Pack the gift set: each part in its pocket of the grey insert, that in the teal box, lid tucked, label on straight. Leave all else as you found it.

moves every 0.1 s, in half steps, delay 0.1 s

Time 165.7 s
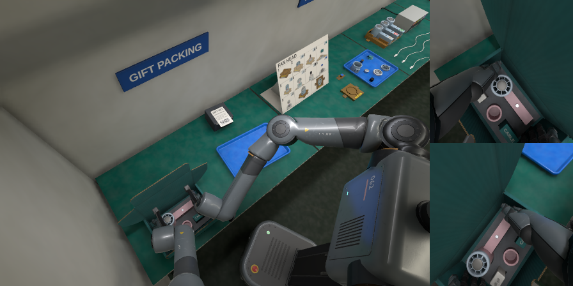C561 R474751305431567475542567562028t558603574i533643597m506653601r478642599e558657346 L464750297542568560570434527027t558397574i533357596m506349604r478359601e499635225

R495502488499494499500r502488512 L514504506500508500500m500496495r502511509
R498500489499494499500r502488511 L514504503500506500500r502510509
R498502489500494500500r502489510 L513504502501506501500m500498497r502510508
R498502489500494500500r502488510 L511504503501506501500r502511509e500508492
R498502489500494500500r501490509 L510504502499506501500m500498497r502510508e501512489
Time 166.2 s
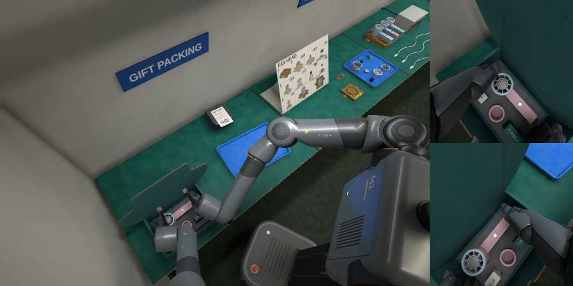C561 R475752304435571472540563566028t558603574i533643597m506652602r479640601e557657344 L465751297543571556574437524027t558397574i533357596m506349604r479360602e499634226

R496502490500496500500 L510504502500506500500m500500499r502509507e500510492
R496500493500498500500m500501499r501491508 L510502502501504499500m500500499r501507506e500506494
Rr501492508 Lm500500499r501505505
R497500494r501492507 Lm500497496r501504504
Rr501492507 Lr501504504
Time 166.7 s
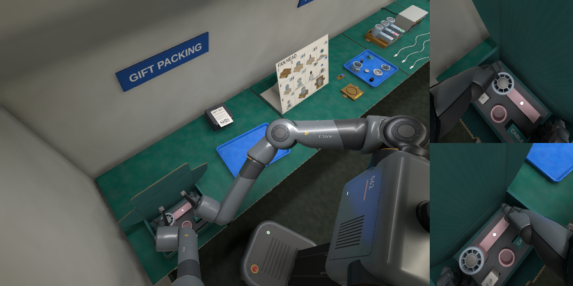C561 R475752303437573472540561569028t558603574i533643597m506653601r479640602e557657342 L466752296543573553576439522026t558397574i533357596m506351606r479362603e499636224

R497494494r501493506 L507496505m500496495r501502502
R496488496 L507490505m500496495r501501501
R496482496r501495505 L507482505m500496494r501501500
R497476497497500503500r501496504 L507478505m500496494r501502502
R497474497r501496503 L507476505m500496494r501501501
